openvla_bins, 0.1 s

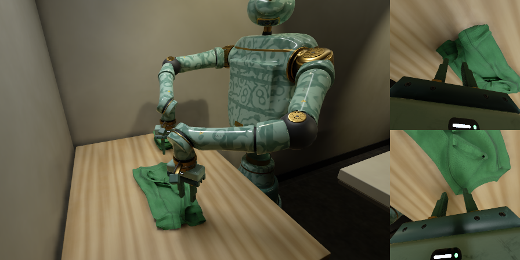R -115 96 936, -1 92 40, -100 3 -8, 36. L -24 212 678, 4 90 44, -86 -19 47, 31. Base. Camera 560, 0 -92 -40

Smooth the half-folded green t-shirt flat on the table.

129 131 131 128 117 123 83 127 131 128 126 118 126 72 128 128 128
